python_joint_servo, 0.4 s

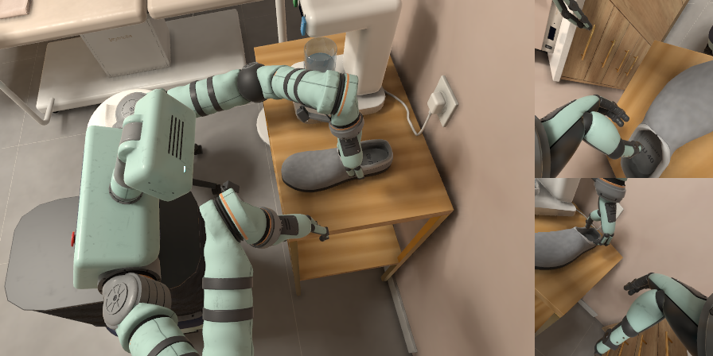R joints 145 83 -68 124 136 -119 114, 511 -168 949, 0 0 -100, 100 0 0, 81, tips 13 -10 103, 18 89 104, 3 90 105. L joints 124 32 -42 67 122 -126 9, 670 4 899, 27 34 -90, -5 94 34, 37, tips 13 -15 105, 18 -64 105, 4 -65 105. Torso joints 14. Camera 490 -383 1627, -2 46 -89, 98 -15 -9
right.servo_j([2.537, 1.448, -1.178, 2.170, 2.375, -2.076, 1.997])
right.gripper.move(0.081)
right.move_thumb(0.013, -0.010, 0.103)
right.move_index(0.018, 0.089, 0.104)
right.move_middle(0.003, 0.090, 0.105)
left.servo_j([2.156, 0.562, -0.741, 1.173, 2.122, -2.194, 0.158])
left.gripper.move(0.037)
left.move_thumb(0.013, -0.015, 0.105)
left.move_index(0.018, -0.064, 0.105)
left.move_middle(0.004, -0.065, 0.105)
torso.move(0.014)

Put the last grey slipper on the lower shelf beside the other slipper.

right.servo_j([2.536, 1.449, -1.177, 2.170, 2.374, -2.074, 1.996])
left.servo_j([2.161, 0.529, -0.735, 1.127, 2.063, -2.182, 0.098])
left.move_thumb(0.013, -0.014, 0.104)
left.move_index(0.018, -0.063, 0.105)
